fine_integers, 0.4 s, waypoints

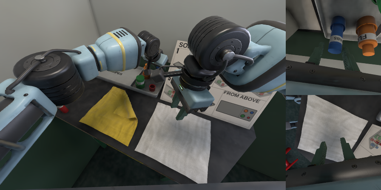R 396 -117 147, -1 6 -100, 99 15 0, 36. L 712 -109 96, 45 -38 -81, 64 77 0, 46. Base. Camera 216 -2 432, 66 -2 -75, -3 -100 0
39627,-11690,14667,-20133,-23488,-582,3586,71214,-10890,9565,8642,23888,-2830,4642,0,0,0

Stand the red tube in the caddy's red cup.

39613,-11691,14673,-20135,-23488,-583,3586,69613,-7572,14809,6913,24422,-2303,4642,-8,-2,0
